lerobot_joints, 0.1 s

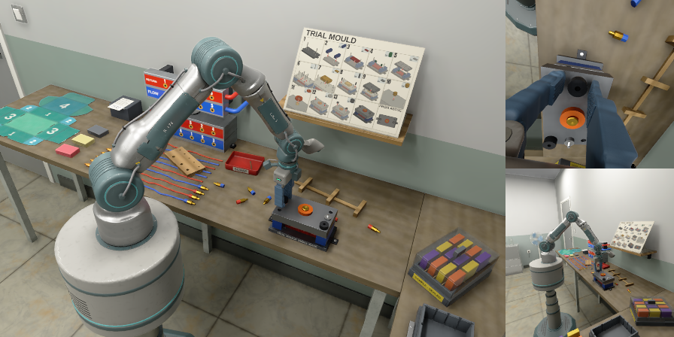R joints 23 41 106 5 29 55, 548 -204 120, 8 1 -100, 99 14 8, 41. Torso joints 307. Camera -377 -811 1059, 62 51 -60, 65 -76 2
{"j1.pos": 22.6, "j2.pos": 41.2, "j3.pos": 105.8, "j4.pos": 5.0, "j5.pos": 28.6, "j6.pos": 55.0, "grip.pos": 45, "t1.pos": 306.7}

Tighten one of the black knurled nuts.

{"j1.pos": 22.8, "j2.pos": 41.3, "j3.pos": 105.6, "j4.pos": 8.6, "j5.pos": 30.7, "j6.pos": 21.7, "grip.pos": 45, "t1.pos": 306.7}
